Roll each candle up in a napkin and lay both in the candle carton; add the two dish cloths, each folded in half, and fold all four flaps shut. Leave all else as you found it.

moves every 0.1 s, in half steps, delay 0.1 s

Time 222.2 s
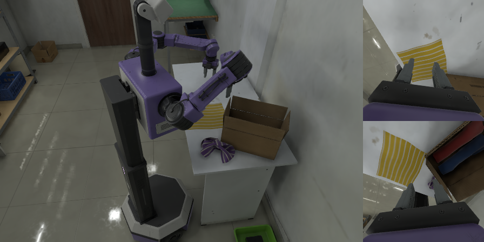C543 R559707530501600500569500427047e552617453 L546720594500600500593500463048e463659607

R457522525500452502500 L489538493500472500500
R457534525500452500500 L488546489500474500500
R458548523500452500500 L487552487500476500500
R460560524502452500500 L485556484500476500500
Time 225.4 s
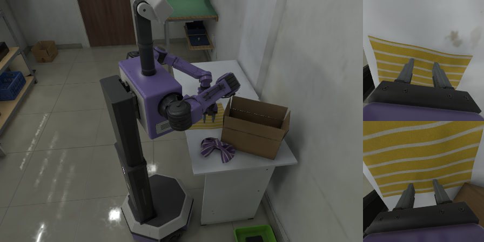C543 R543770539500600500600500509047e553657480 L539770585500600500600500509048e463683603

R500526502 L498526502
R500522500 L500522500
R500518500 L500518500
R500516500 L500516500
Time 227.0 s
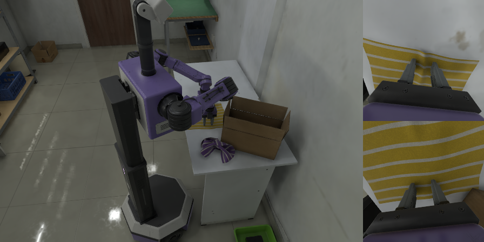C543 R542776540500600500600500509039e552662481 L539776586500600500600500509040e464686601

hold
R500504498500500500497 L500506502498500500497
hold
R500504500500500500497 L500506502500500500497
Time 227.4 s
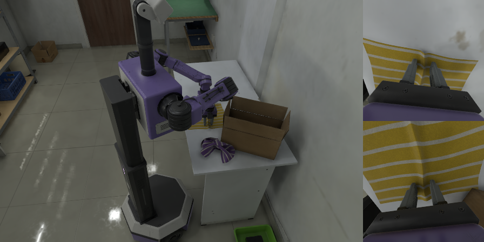C543 R542776540500600500600500509034e552662481 L539776585500600501600500509034e464686601

hold
R500504500500500500497 L500506500500500500497
hold
R500504500500500500497 L500506500500500500497
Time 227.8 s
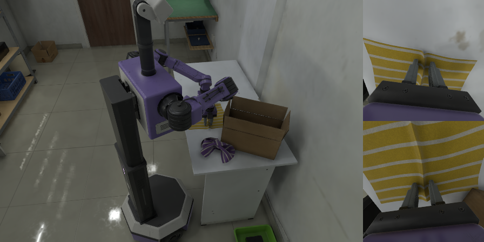C543 R542776540500600500600500508029e552662481 L539776586500600501600500509029e464686601

hold
R502504500500500500497 L500506502500500500497
hold
R500504500500500500497 L500506502498500500497
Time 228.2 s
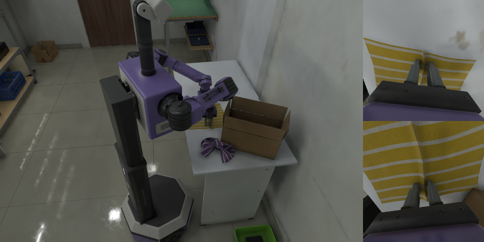C543 R542776540500600500600500509024e552662481 L539776585500600501600500509024e464686601

hold
R500504500500500500497 L500506502500500500497
hold
R500504500500500500497 L500506502500500500497
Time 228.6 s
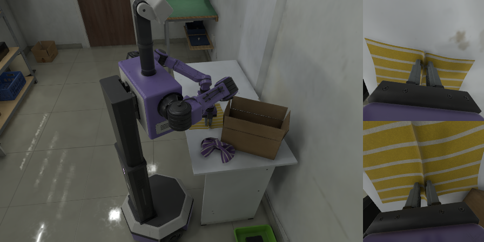C543 R542776540500600500600500508019e552662481 L539776585501600500600499509018e464686601

hold
R500504500500500500497 L500506502500500502497
hold
R502504500500500500497 L500506500500500500497
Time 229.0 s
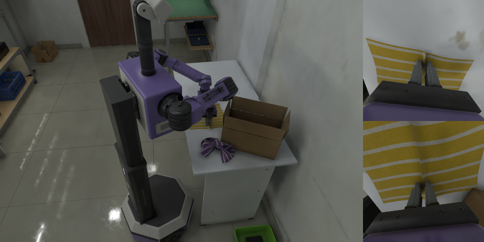C543 R542776540500600500600500508014e552662481 L539776586500600500600500509014e464686601

L500506500500500500500
R500504500500500500497 L498506500500500500497
hold
R500504498500500500497 L500506502500500500497
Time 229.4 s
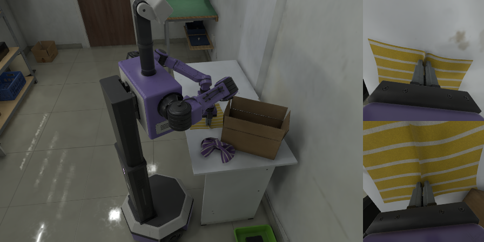C543 R543776540500600500600500508008e552662481 L539776586500600500600500509008e464686601

hold
L500506502500500500497
hold
hold
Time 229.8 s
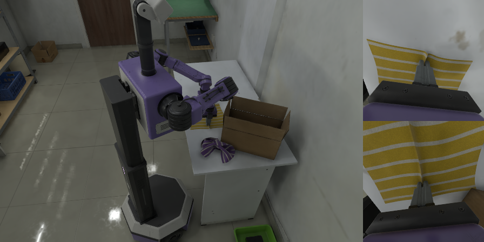C543 R543776540501600501600499509002e552662481 L539776585500600500600500509002e464686601

R498500502 L497500503
R495494503 L495494505
R493486505 L492486506
R492478506 L492478506
R490470506 L490472506
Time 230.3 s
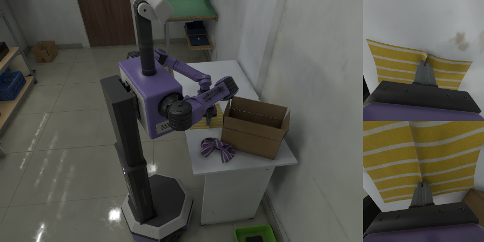C543 R542775540500600500600500508002e552662481 L538775586500600500600500509002e464686601

R490466508 L490468508
R490462510 L490464510
R489458512 L489458514
R489454512 L491454512
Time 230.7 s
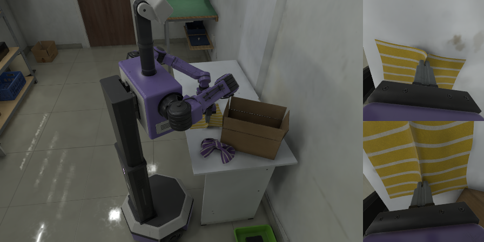C543 R541770541501600501600499508002e551658481 L537770587500600500600500509002e461683603

R490450510 L491448512e481482512
R492446508 L494446509
R495442505 L496442507
R499440504 L499440504
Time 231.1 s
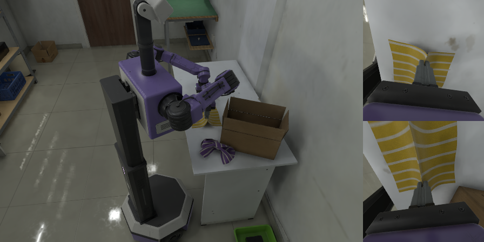C543 R539762543501600501600499508002e551653480 L536762589500600500600500509002e458680605

R500436502e500456490 L500438502
R500432502e499452487 L500434502
R500428502e499452485 L500428500
R498424500e498448483 L500424502
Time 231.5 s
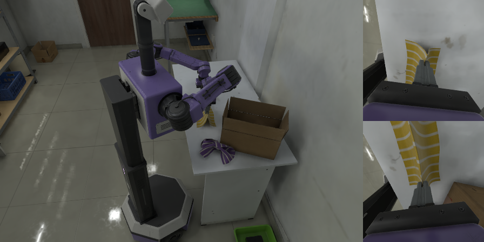C543 R539752544501600501600499509002e552646479 L536752590501600500600499509002e456676607

R500422500 L500420500
R500416500 L500416500
R500418500 L500418500
R500438500 L500438500
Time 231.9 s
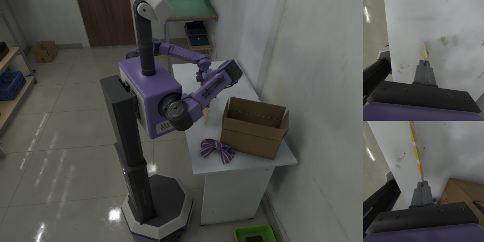C543 R539740544501600501600499508002e551638476 L535740590501600501600499508002e455670608

hold
hold
hold
hold
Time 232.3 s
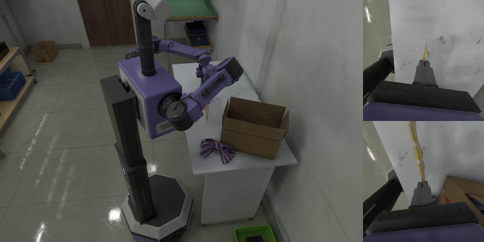C543 R539734544500600501600499508002e551634473 L535734590500600500600500509002e454667609

hold
hold
hold
hold
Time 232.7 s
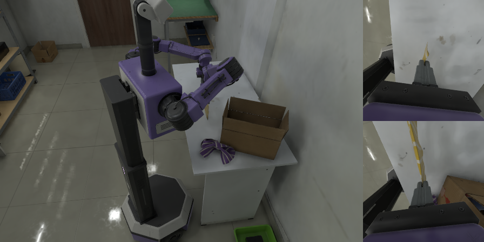C543 R539734544500600500600500508002e551634474 L535734590500600500600500509002e455667609

hold
hold
hold
hold
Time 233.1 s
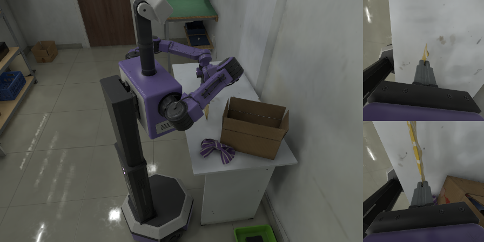C543 R539734544500600500600500508002e551634474 L535734590500600500600500509002e455667609

hold
hold
hold
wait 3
R500464498 L498464500
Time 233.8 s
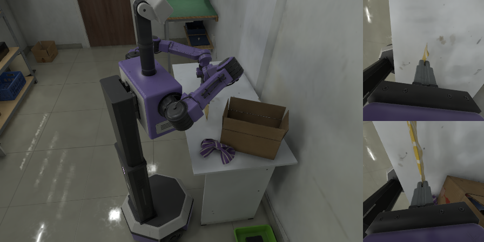C543 R539734544500600500600500508002e551634474 L535734590500600500600500509002e455667609

R502428498500498502500 L498428500
R502396498 L500394498
R503384497 L499384496
R503382497500498500500 L499382496
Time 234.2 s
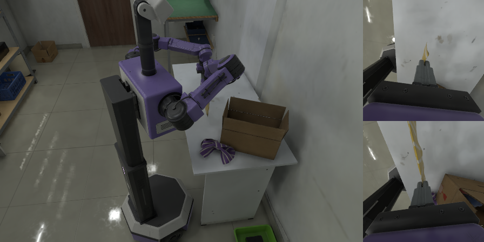C543 R540723544500600500600500509002e551630471 L535723590501600500600499509002e454664609

R503382497e480442469 L498382498
R502384498498498500500 L500384498
R502382498498498500500 L498382498
R502382498 L499382496
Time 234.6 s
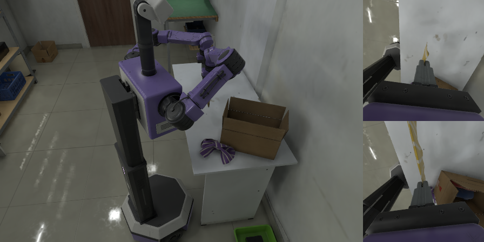C543 R540705543500600501599500510002e549621466 L535705589501600500600499509002e454656609

R503382497500498500500 L499382496
R503384497 L501382496
R503388497500498500500 L501388496
R502418498 L500418498
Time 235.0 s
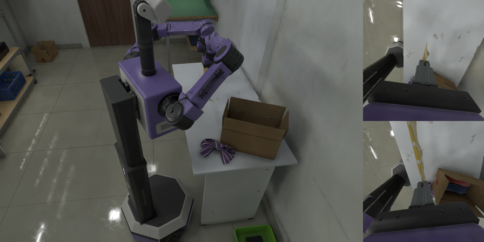C543 R541687543500600501599500511002e546614461 L535687589500600500600499508002e454648608

hold
hold
hold
hold
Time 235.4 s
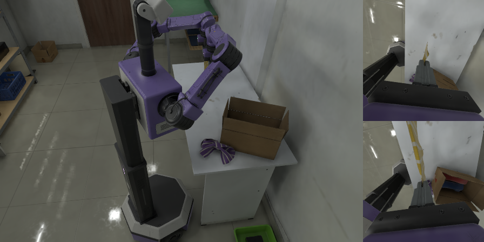C543 R541679543500600500599500512002e544611460 L535679588500600500600500508002e455643606

hold
hold
L500498498 B500500496
R500500498 B500500483
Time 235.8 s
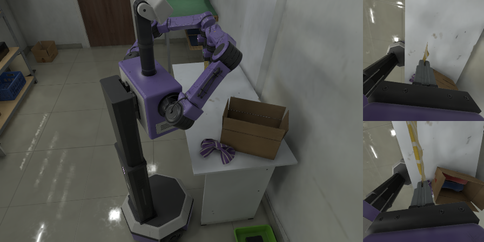C543 R541679543500600500599500512002e543611460 L535679589500600500600500508002e455643606

B500500466
L505500495 B500500454
R506498493 B500500457
R503498495 L503500495 B500500473
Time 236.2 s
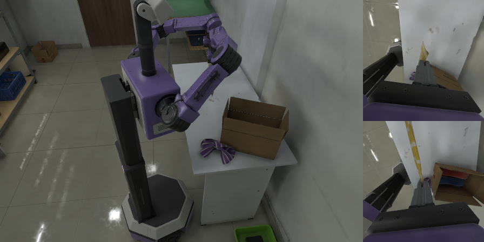C543 R547679535500600500600500502002e542611453 L545679581500600500600500499002e465643606

R498498500
L492500506
hold
R497500503 L497500503
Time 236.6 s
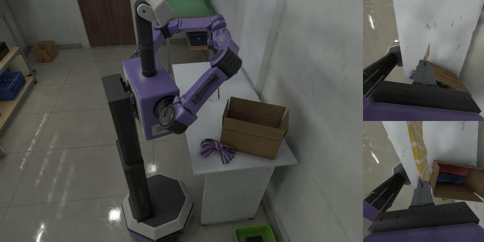C543 R548678531500600500600500499002e541611448 L549679577500600500600500496002e472642605

hold
hold
hold
hold
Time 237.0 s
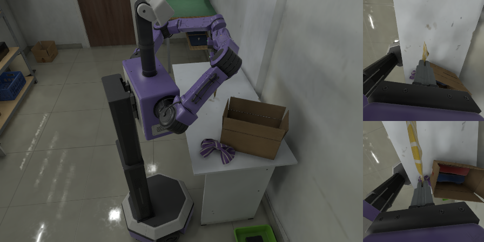C543 R548679531500600500600500499002e541611449 L549679577500600500600500496002e471643605

hold
hold
hold
hold
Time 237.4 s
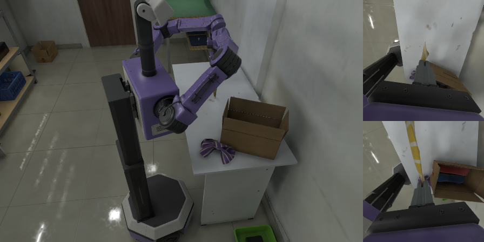C543 R548679532500600500600500499002e541611449 L548679578500600500600500496002e471643605

hold
hold
hold
hold
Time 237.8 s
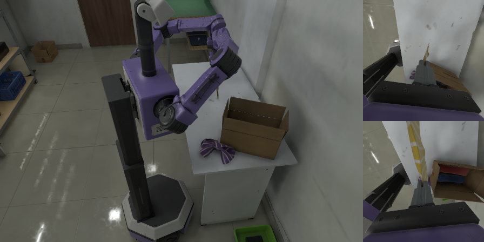C543 R548679532500600500600500499002e541611449 L548679578500600500600500496002e471643605

hold
hold
hold
hold
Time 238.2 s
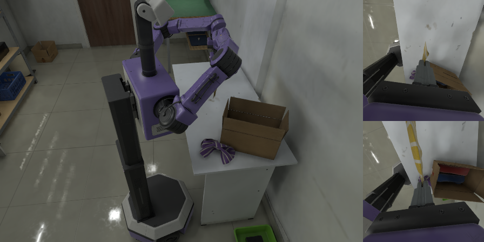C543 R548679532500600500600500499002e541611449 L548679578500600500600500496002e471643605

hold
hold
hold
hold
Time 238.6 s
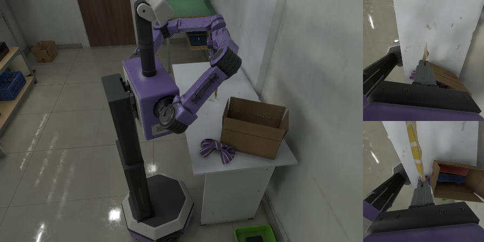C543 R548679532500600500600500499002e541611449 L548679578500600500600500496002e471643605

hold
hold
hold
hold
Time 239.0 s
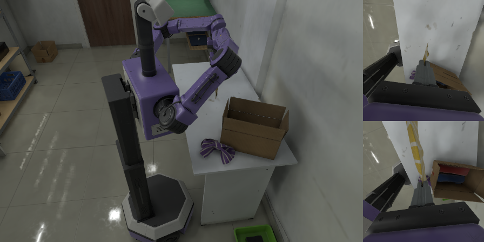C543 R548679532500600500600500499002e541611449 L548679578500600500600500496002e471643605

hold
hold
hold
hold
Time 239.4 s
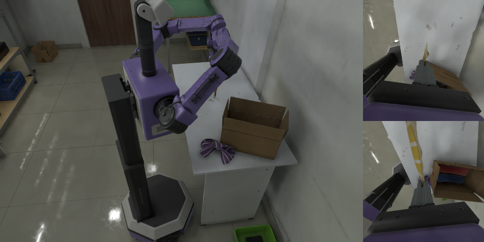C543 R548679532500600500600500499002e541611449 L548679578500600500600500496002e471643605

hold
hold
hold
hold
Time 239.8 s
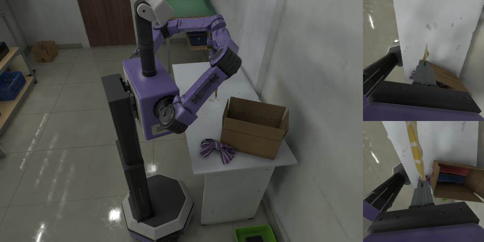C543 R548679532500600500600500499002e541611449 L548679578500600500600500496002e471643605

hold
hold
R522500483500490500500 L506500481
R545500465500480500500 L512500464
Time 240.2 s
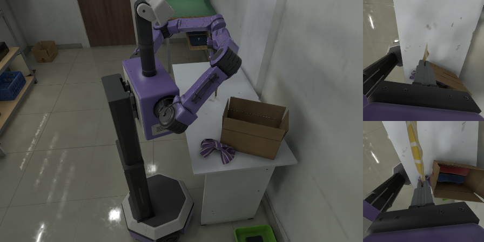C543 R548679532500600500600500499002e541611449 L548679578500600500600500496002e471643605

R565500449500472500500 L519500445
R573500443500468500500 L523500435
R574500443500466500500 L523500434
R574500445500466500500 L521500433
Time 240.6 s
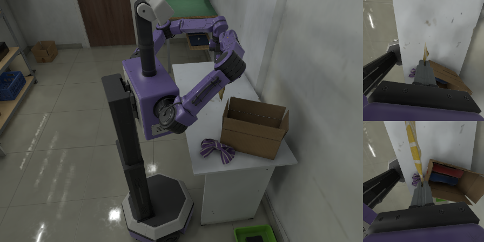C543 R558679525500600500599500514002e544612443 L551679570500600501600500496002e475642603

R574500447500466500500 L521500433
R576500447498466500500 L522500431498498500500
R576500447498464500500 L523500427
R577500448498464500500 L526500424
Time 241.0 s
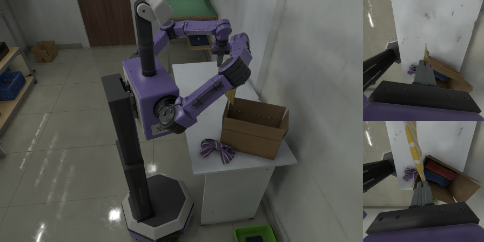C543 R569679516500600500595500532002e547614436 L555679559500600500600500497002e482641599

R577500448500464500500 L526500422
R577500450500464500500 L526500422
R575500449500464500500 L526500420
R575500451500464500500 L527500418
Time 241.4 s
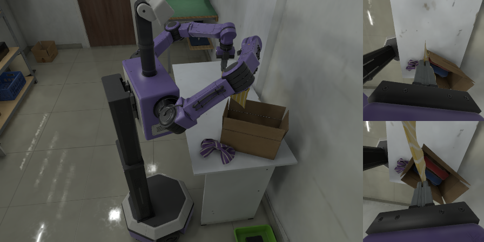C543 R581679508500600500587500550002e550616431 L559679547500600500600500497002e490641594

R575500451500462500500 L529500416
R575502451498462500500 L529500416
R574502453498464498500 L532500415
R572500455498464498500 L532500415
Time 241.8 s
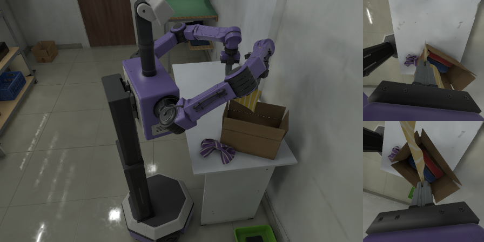C543 R593679501499600500575500567002e552618428 L563679534500600500600500497002e498640586

R569500456498464498500 L532502415500498500500
R569500458500464500500 L532502415
R567500460500464500500 L534502415
R567500460500466500500 L534500415
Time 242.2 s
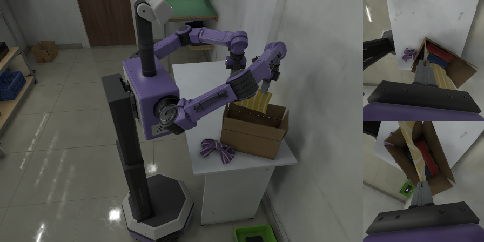C543 R604679494500600500560500580002e553621427 L569679521500600500600500498003e505640576

R564500461498466498500 L536500416
R562500461498466498500 L536500416
R560500462498466498500 L536500416
R555500465500468498500 L532500421
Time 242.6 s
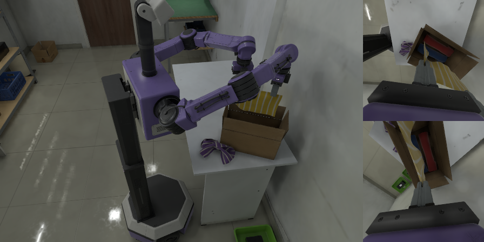C543 R614679488500600500544500590002e555623428 L575679508500600500600500499003e511640563

R541500474500476498500 L523500442
R523500487
hold
hold
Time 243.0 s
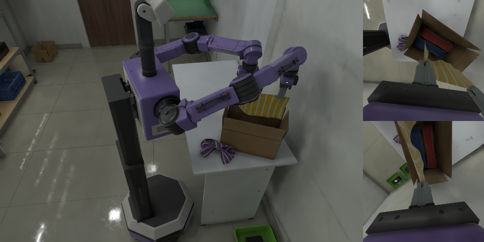C543 R620679484500600500533500595002e556626429 L579679499500600500600500499003e514639551

hold
hold
L498500500
hold
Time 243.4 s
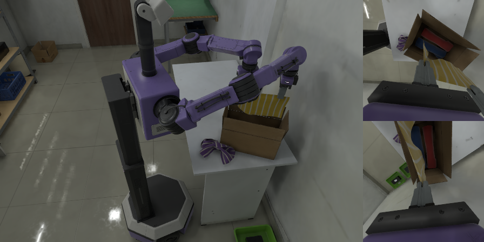C543 R620679485500600500532500595002e556626429 L579679499500600500600500499003e514640550

hold
hold
hold
hold
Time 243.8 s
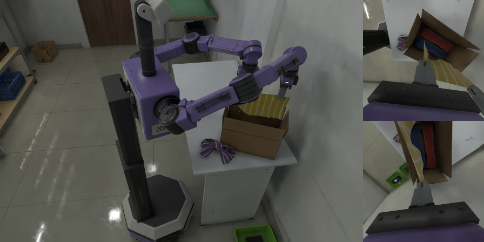C543 R620679484500600500532500595002e556626429 L579679499500600500600500499003e514640550

hold
hold
hold
hold
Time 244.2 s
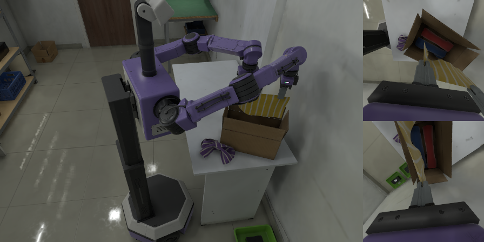C543 R620679484500600500532500595002e556626429 L579679498500600500600500499003e514640550

hold
hold
hold
hold
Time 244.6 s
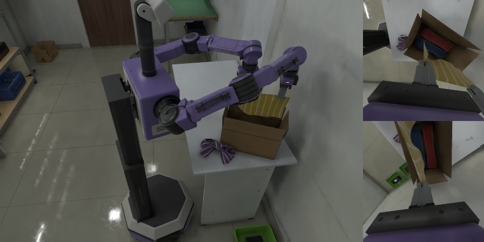C543 R620679484500600500532500595002e556626429 L579679499500600500600500499003e514640550

hold
hold
hold
hold
